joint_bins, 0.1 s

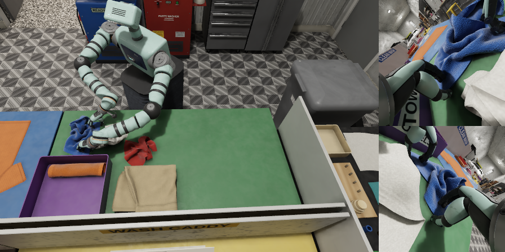R joints 100 9 -87 74 86 -116 154, 549 90 815, 11 -5 -99, 90 -43 12, 31, tips 13 18 104, 18 60 105, 3 62 105. L joints 79 50 -65 61 121 -50 -25, 690 181 815, 8 -10 -99, -61 78 -13, 29, tips 12 -19 104, 18 -59 105, 3 -61 105. Torso joints 164. Base. Camera 854 972 1953, -48 -33 -81, -63 78 5

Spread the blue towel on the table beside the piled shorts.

128 128 127 128 127 127 129 51 128 129 127 128 127 128 128 128 128 127 128 129 128 128 129 127 49 128 128 128 128 128 128 128 128 128 128 128 128 128
